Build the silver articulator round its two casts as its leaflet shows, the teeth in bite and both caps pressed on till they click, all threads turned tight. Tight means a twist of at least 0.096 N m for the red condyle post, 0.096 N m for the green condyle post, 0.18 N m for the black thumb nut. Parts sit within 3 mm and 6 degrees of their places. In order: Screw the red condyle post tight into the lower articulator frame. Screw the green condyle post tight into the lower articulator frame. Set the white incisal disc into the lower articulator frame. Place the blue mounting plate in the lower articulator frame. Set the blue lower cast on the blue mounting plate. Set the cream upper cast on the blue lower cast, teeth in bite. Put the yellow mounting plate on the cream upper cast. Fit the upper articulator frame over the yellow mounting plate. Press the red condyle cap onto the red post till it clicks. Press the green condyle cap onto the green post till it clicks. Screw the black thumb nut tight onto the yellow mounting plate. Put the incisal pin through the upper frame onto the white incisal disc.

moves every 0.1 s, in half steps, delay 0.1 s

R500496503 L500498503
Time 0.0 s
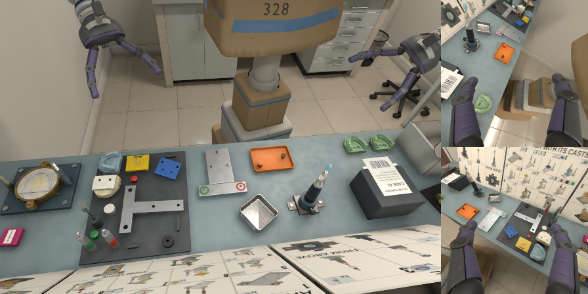C550 R449593371549557434418503442126t500426646i500574647e418569471 L597601387424563488455461580126t500575646i500426647e671531447

R500494503e497488500 L500494503
R503484503e501470507 L503484503e507498502
R503472503e501452510 L503472503e510492505
R501460504e501438510 L503460503e508484503
R500450503e501434507 L500452503e507476504
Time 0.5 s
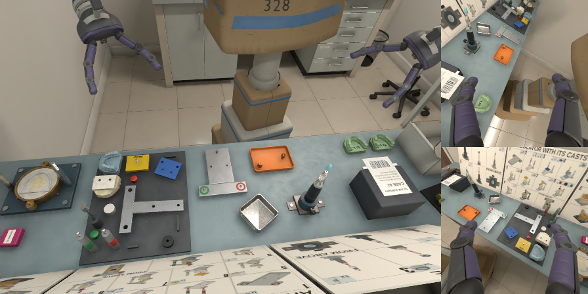C550 R449589371549557434418503442126t500426646i500574647e418563472 L597597387424563488455461580126t500575646i500426647e672530447

R500448503e500436506 L500448503e506472503
R501454504e501444504 L501456504e504472502
R503456503e501446504 L501456501e504470502
R501464501e500454503 L501464501e503472500
R500464503e500456503 L501464501e503474500
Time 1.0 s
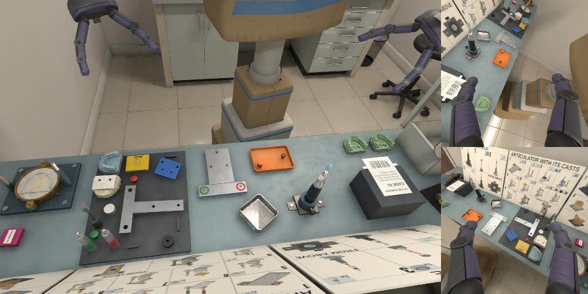C550 R449578371549557434418503442126t500426646i500574647e419547473 L597586387424563488455461580126t500575646i500426647e673523448

R500462503e500456503 L501462504e503472500
R501460504e500454503 L501462504e503472500
R501460504e501454501 L501462504e501470499
R501458504e501450501 L501458501e501470499
R501458501e500452500 L500460503e501470499
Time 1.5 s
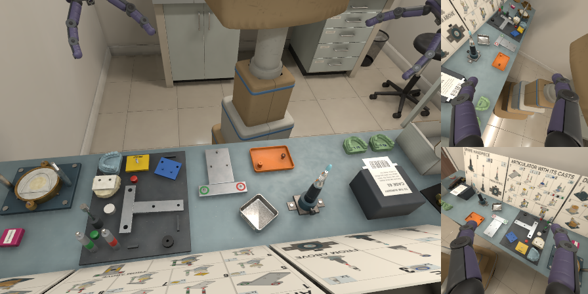C550 R449568371549557434418503442126t500426646i500574647e419535474 L597576387424563488455461580126t500575646i500426647e674516449

R501458501e500452500 L500460503e503472500
R501462501e500454500 L501462504e503472500
R501460504e501452501 L503462503e503472500
R501460504e501450501 L501462504e501472499
R501458504e501448501 L500458503e503472497
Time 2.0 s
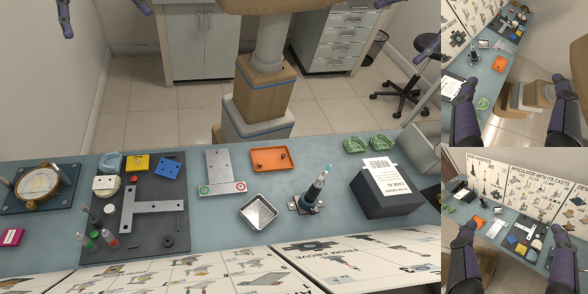C550 R449558371549557434418503442126t500426646i500574647e419523475 L597567387424563488455461580126t500575646i500426647e675508449

R501462501e501446501 L500460503e503474497
R500468503e500448500 L501468501e503480497
R501480504e500462500 L503482503e503492497
Re501480501 Le504504499
hold
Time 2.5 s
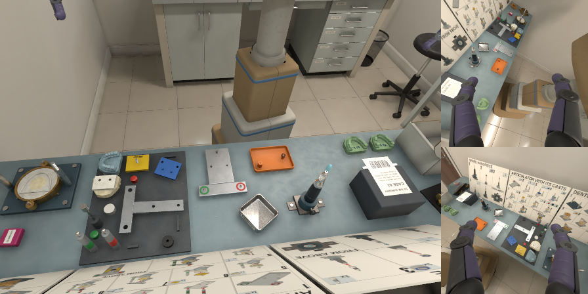C550 R449551371549557434418503442126t500426646i500574647e420510475 L597559387424563488455461580126t500575646i500426647e676503448

hold
hold
hold
B500497501
B502486505
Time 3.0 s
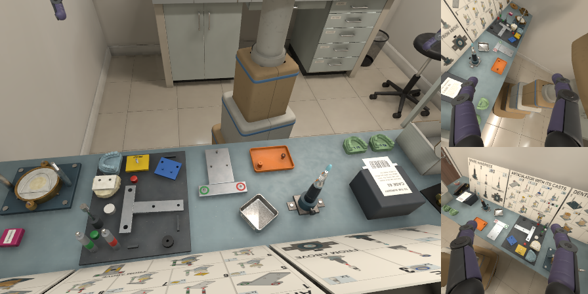C550 R449551371549557434418503442126t500426646i500574647e420509475 L597559387424563488455461580126t500575646i500426647e676504448

R499498501 B504472510
B506459515
B507449519
B508444521
B508442522
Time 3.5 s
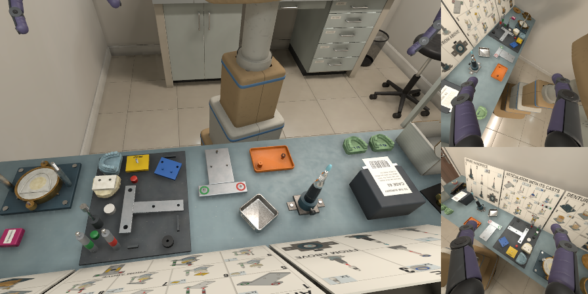C550 R437552357552557436421503439126t500426646i500574647e405509462 L584559381424563484451461578126t500575646i500426647e662504445

B508446520
B506455517
B505465513
B503481507
hold
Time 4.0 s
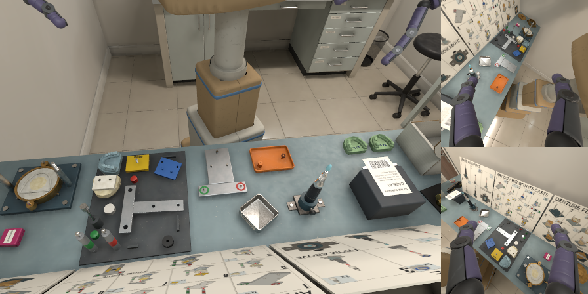C550 R423552339556557440425503434126t500426646i500574647e384509441 L568559371425563480446461575126t500575646i500426647e641504442

hold
hold
hold
hold
hold
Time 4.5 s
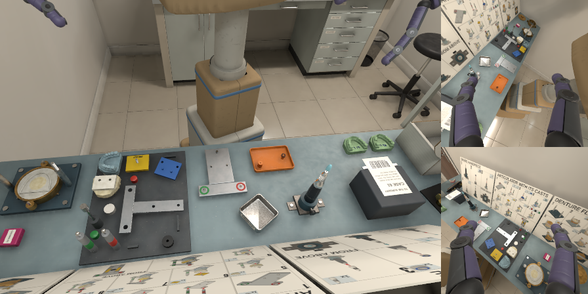C550 R423551339556557440425503434126t500426646i500574647e382509439 L569559372425563479446461575126t500575646i500426647e640504441

hold
hold
hold
hold
R496502496497496503500 L500500503504496502500
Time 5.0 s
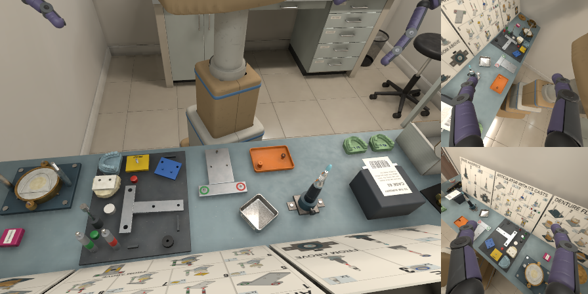C550 R423551339556557440425503434126t500426646i500574647e382509439 L568559372425563479446461575126t500575646i500426647e640504441

R490508487491490508500t500505500i500494500 L497504503510490502500t500495500i500506500
R482516473484482518500t500512500i500488500 L496508504521480505500t500488500i500512500
R473524457475472526500t500512500i500489500 L494514506532470508500t500488500i500512500
R463536438467462534500t500510499i500490499 L493520507545458510500t500490500i500511500
R454544425459454541500t500507500i500489500 L490526507555446511500t500493500i500511500
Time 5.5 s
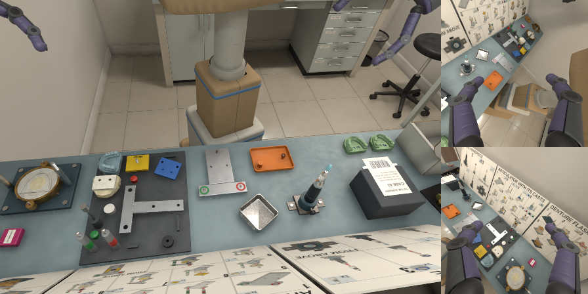C550 R419556332558557441438483423108t500438646i500562647e379510432 L567562372426564478437446556108t500563646i500438647e640505441

R450550415452446548500t500505500i500489500 L488530508562438516500t500495500i500511500
R451552417450444552500t500505500i500488500 L488532508563436517500t500495500i500511500
R462550431449446554500t500506500i500489500 L491530508562436519500t500494500i500511500
R476544448446446557500t500507500i500490500 L490530510562436519500t500493500i500511500
R492540471447446561500t500508500i500495500 L491530511562434519500t500492500i500511500
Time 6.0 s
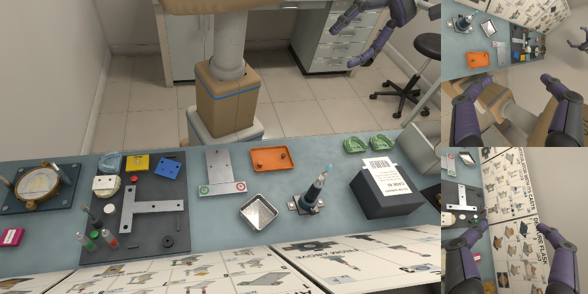C550 R407570311561558446496434425082t500447646i500546647e376510407 L564571373430567475436425481082t500553646i500454647e640512440

R507536490449448562500t500508500i500496500 L490532510562434519500t500492500i500512500
R521534505450446564500t500508500 L490530510560434520500t500492500i500512500e497520491
R529532514453444567500t500503500i500487499 L488532508559434521500t500492500i500512500e496518493
R532532516454442568500t500499500i500499500 L488532508560432523500t500493500i500513500
R532532516456440567500t500507499i500491499 L488532508560430523500t500489500i500513500
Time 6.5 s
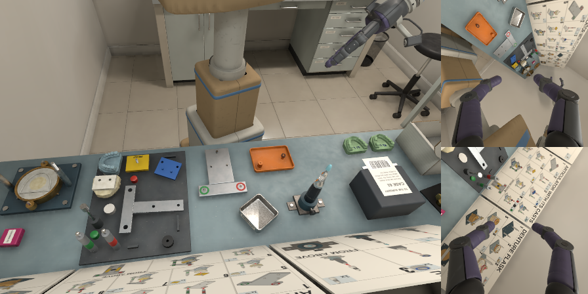C550 R411580309552567446565429474062t500457646i500536646e377506399 L561580374433569472480447418053t500541646i500471647e640518439

R532530516459440567500t500502500i500506500 L488530508557432523500t500488500i500513500
R532530516463438565500t500502500i500505500 L488530508556432524500t500487500i500506500
R532530516464436564500 L490530507556432524500t500487499i500505499
R532532516466434566500 L491532508556430524500t500487500
R532532516467434564500e503510477 L490532510554430526500t500497499i500508498
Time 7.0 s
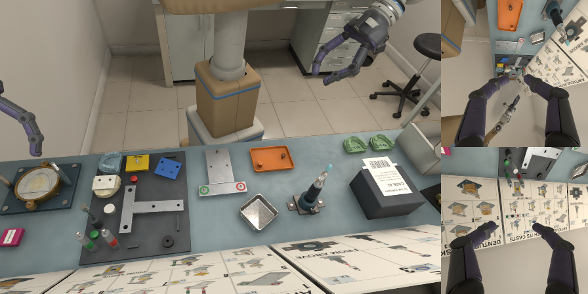C550 R418590313540575447590480539064t500459646i500540647e378503395 L558588375437571468543498410021t500522646i500484647e639526438

R531530518471434563500 L488530508553432527500t500489495i500520491
R531530518471430563500 L488530508553430527500t500496499i500504499
R529528516474428560500 L490530507552430525500t500488496i500511495e492522494
R529528516476424559500 L488532508552428528500t500504502i500491504
R529526516477424557500 L488532508550428530500t500503502i500490504
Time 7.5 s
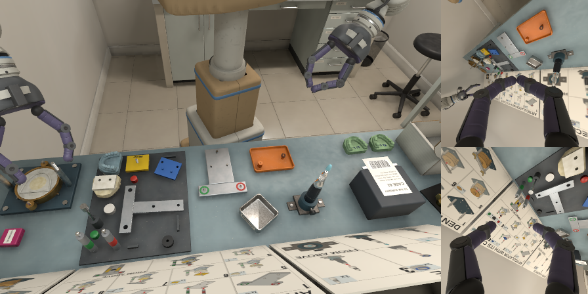C550 R426598316529581449544536582064t500459646i500540647e379505388 L555597376441573465580546463000t500510643i500496642e637534438

R528526515477424555500 L490530510550428530500i500490504
R529526516479424553500 L490530510549428531500
R528524515480422552500 L488532508549428531500
R528524515480422552500 L490532507547428532500
R528526515482422550500 L490530507547428532500
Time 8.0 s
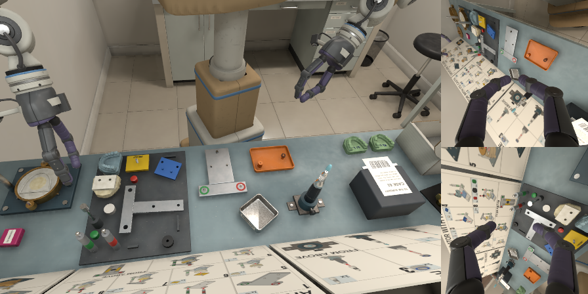C550 R433606320524584451462554575064t500459646i500540647e381510381 L552606378445574461563567540012t500515646i500486646e634543439

R528524515482422550500 L488530508544430532500e486530502
R526524516484422551500 L488530508544428532500
R526524516484420551500 L490532510544426535500
R527524513485420548500 L488532508543426537500
R527522513487424545500 L488532508541428535500
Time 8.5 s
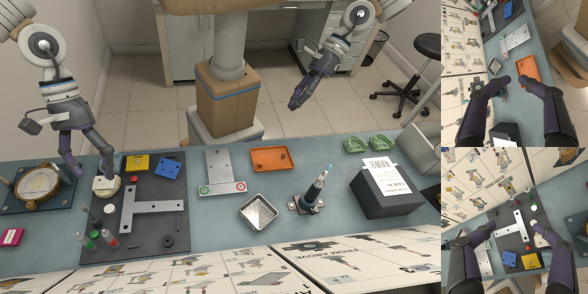C550 R440613323519587454406530518064t500459646i500540647e384517375 L550615379450575458500549587012t500515646i500486646e631552440

R522520512490434539500 L488532508541428535500
R518516510492446532500 L488534508537430534500e480534514
R511510509494464522500 L487538510532440531500e478534515
R508504509495478513500 L484542509526452525500e474538519
R506500506497488506500 L484544509519466518500e473536518
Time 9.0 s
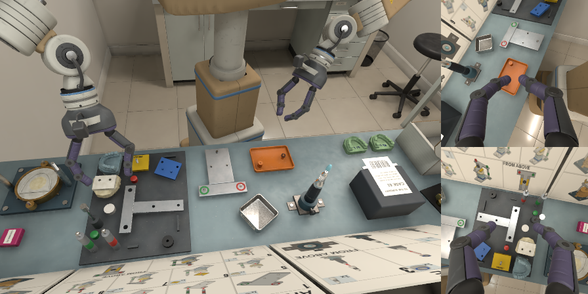C550 R444618325516588456405501469064t500459646i500540647e387524370 L546625380453576455439510579012t500515646i500486647e625562444

L486538511510478510500e477528514
L491528508504488504500
L494520506
L496510504
hold
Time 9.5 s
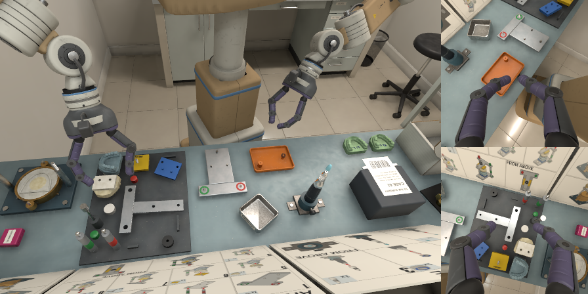C550 R445619325516588456406500466064t500459646i500540647e387525370 L543633381455576454428500570012t500515646i500486647e620568448

hold
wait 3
R500494506 L501496504
L503494506
hold
hold
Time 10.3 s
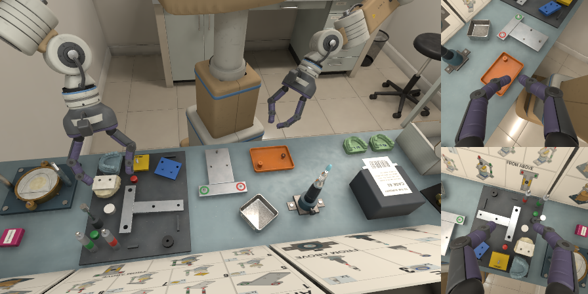C550 R445618325516588456406500466064t500459646i500540647e387524370 L543633382455576454428500570012t500515646i500486646e620569448

hold
R502498496504508499500t500511500i500489500
R502498487511516495500t500512500i500488500
R502500473521532491500t500512500i500488500
R501502458531550490500t500503499i500496499
R502506443540566490500t500513497i500481495e557532438
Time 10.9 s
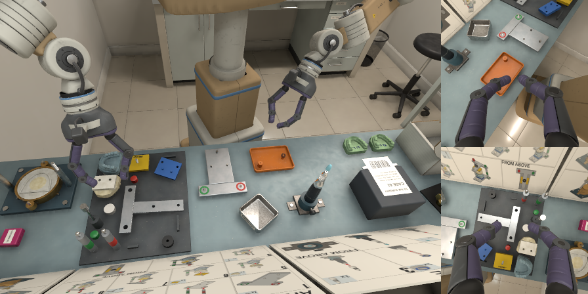C550 R445619322515591461403506477043t500471646i500530647e389526367 L543633382455576454428500570012t500515646i500486647e620568448

R500506436543576493500t500504499i500495499
R500504436541580497500t500514496i500480494
R503506439540578501500t500498501i500502502 L500498503
R504512449532564505500t500496502i500506503
R504516460522550506500i500510504
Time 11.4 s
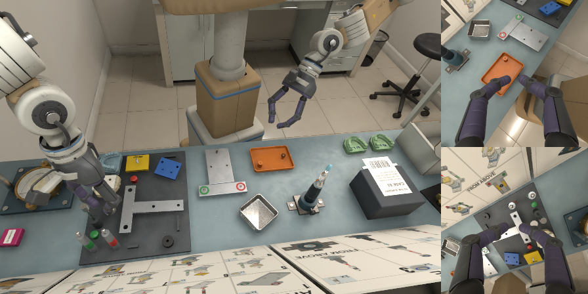C550 R444622307504599489410509544015t500483643i500514643e407534351 L543633382455576454428500570012t500515646i500486646e620568448

R501516475511530506500
R499512487504514504500
hold
R501500501
hold
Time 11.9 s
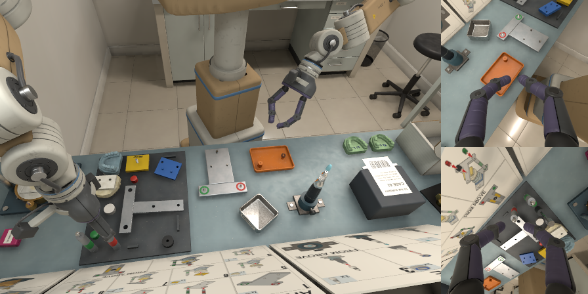C550 R444626301500600501424500565031t500476646i500523647e422537344 L543633382455576454428500570012t500515646i500486647e620569448

hold
R501500501
R503508503
R501518504
R501528504499500501500
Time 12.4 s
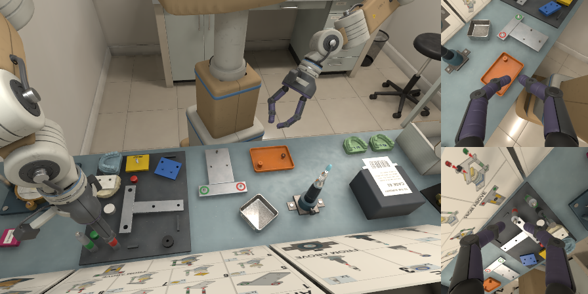C550 R444627300500600500424500565031t500476646i500523647e422537344 L543633382455576454428500570012t500515646i500486647e620569448

R501534504
R501536504
R500532503
R500524503
R501514504
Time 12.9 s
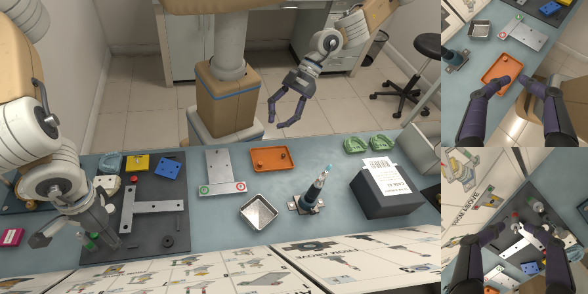C550 R444636300499600500424499565031t500476646i500523647e426542344 L543633382455576454428500570012t500515646i500486647e620569448

R501506504
hold
hold
R501496504
Rt500505500i500495500
hold
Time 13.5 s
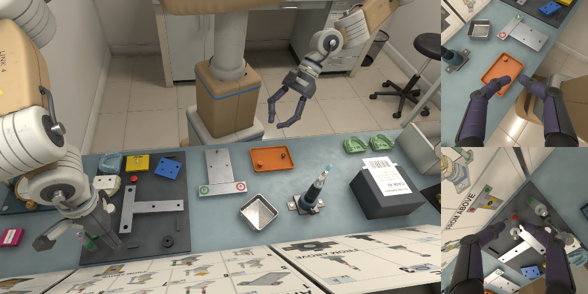C550 R444639300499600500424500565031t500476646i500523647e427543344 L543633382455576454428500570012t500515646i500486646e620569448

Rt500505500i500495500
Rt500505500i500495500
Rt500505500i500495500
Rt500505500i500495500
Rt500505500i500494500
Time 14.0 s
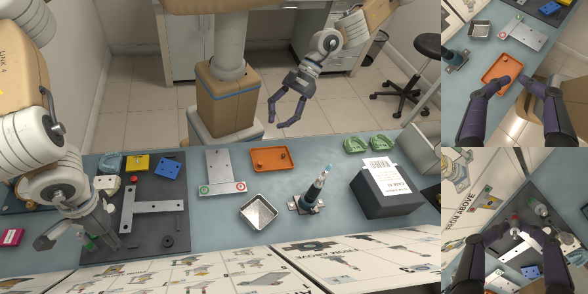C550 R444639300499600500424500565015t500484646i500516647e427543344 L543633382455576454428500570012t500515646i500486646e620569448

Rt500501499i500498499
Rt500505498i500491496
Rt500510495i500484492
Rt500513494i500481491
Ri500482492
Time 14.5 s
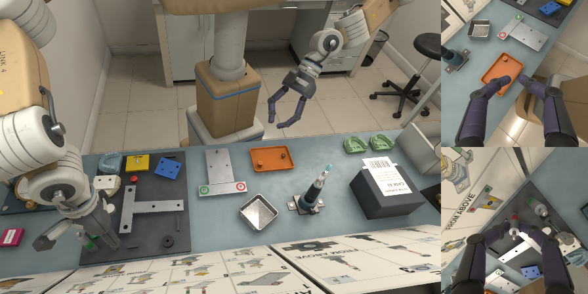C550 R444639300499600500424500565011t500486646i500513646e427543344 L543633382455576454428500570012t500515646i500486647e620569448

hold
Rt500512495
R501492504
R501486504
R500476503
R501466504
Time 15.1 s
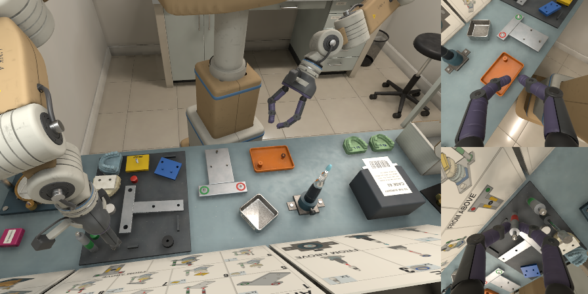C550 R444637300499600500424500565010t500487645i500513646e427543344 L543633382455576454428500570012t500515646i500486647e620569448

R501462504
R501468504
R501482504
R501490504
hold
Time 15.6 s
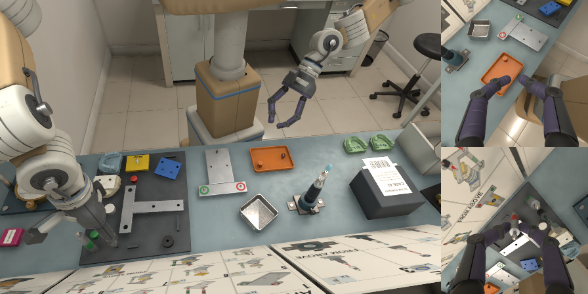C550 R445631300499600500424500565010t500487645i500513646e424539344 L543633382455576454428500570012t500515646i500486647e620569448

hold
R510494510500494500500 L492500500499502501500
R524492516500486500500 L479502495
R549492531500470500500 L455506487497504503500
R575492544500454500500 L434512477496508504500
R596494558500442500500e526498489 L412516471494510508500e436524456
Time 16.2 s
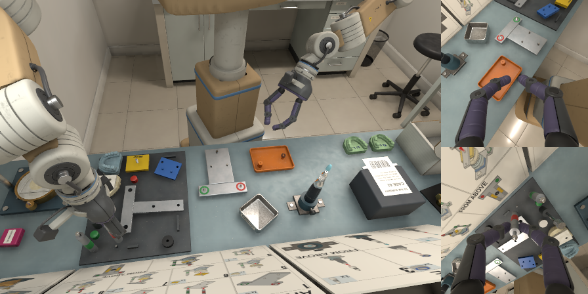C550 R449631303499600500417500556010t500487645i500513646e423539344 L538634380453575454430500571012t500515646i500486647e617570446

R606494562500434500500e540494484 L402518466494510508500e425522453
R613496567501430499500e556490480 L396520463491510508500e415520454
R613496567501430499500 L398522465493510507500e411516458
R613496567501430499500e580494482 L413524472494508506500e417510465
R609496565501430501500e587494487 L436526478496506504500
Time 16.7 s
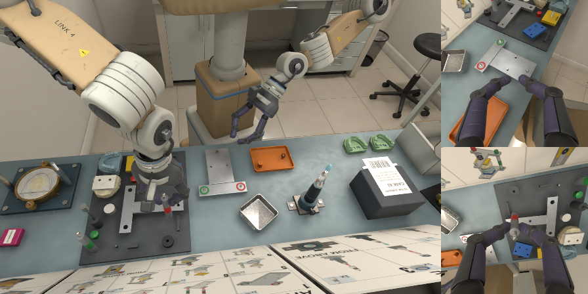C550 R477630318500600499400500501010t500487645i500513646e434538341 L513640370444569455437500577012t500515646i500486647e597576435

R613496567500428500500e596496491 L458522488496504504500
R613496570500430500500 L479518495
R609498565501434499500 L490514498
R597500559501440499500 L490512495
R577506546501454499500 L485516490
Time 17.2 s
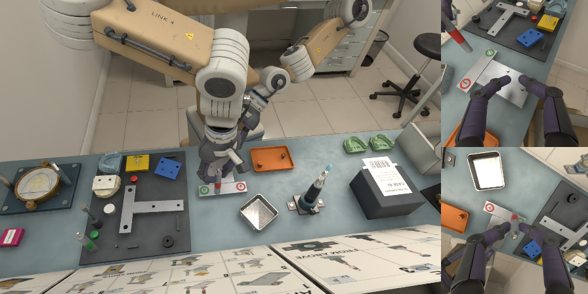C550 R505630335500600500418500442010t500487645i500513646e457538340 L502646367441567455439500579012t500515646i500486647e585577431

R554512534500468500500 L481520488
R531514521500484500500 L487514493
R512510510 L494504500
hold
hold
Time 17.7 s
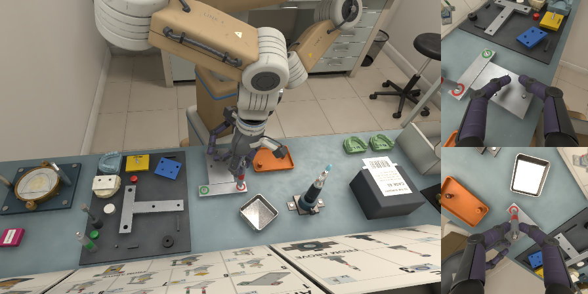C550 R517634342500600500435500424010t500487645i500513646e470540343 L499650364441567455439500579012t500515646i500486647e578577430

R500496503499500499500
hold
hold
R500494503
R500490503
